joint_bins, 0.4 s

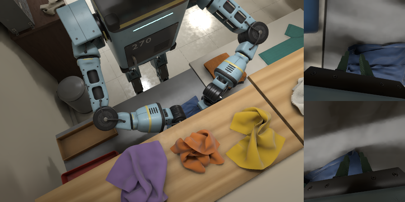R joints 75 19 -95 88 45 -72 78, 485 -59 45, 31 -1 -95, -1 -100 1, 30. L joints 77 33 -98 98 60 -71 72, 425 142 39, 9 0 -100, -1 -100 0, 30. Torso joints 498. Base. Camera 610 -234 1045, -35 13 -93, 47 88 -6

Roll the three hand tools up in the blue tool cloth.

124 123 129 111 135 135 116 69 124 120 129 108 139 130 114 69 128 128 128 128
